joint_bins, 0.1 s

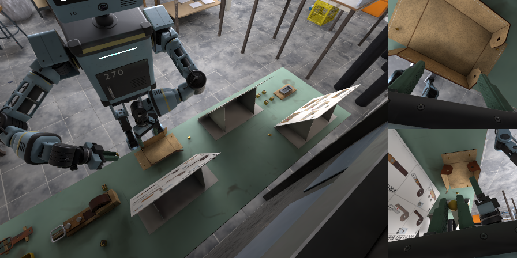R joints 71 56 -60 102 106 -71 -63, 453 -202 1015, -2 65 -76, -99 -13 -9, 17. L joints 85 10 -102 106 57 -83 -57, 359 -22 879, 22 -1 -98, 36 -93 9, 93. Torso joints 499. Base. Camera 932 -102 1795, -46 30 -83, 50 86 3

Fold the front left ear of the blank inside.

128 128 128 128 128 128 128 0 126 131 129 132 129 121 142 215 128 128 128 128
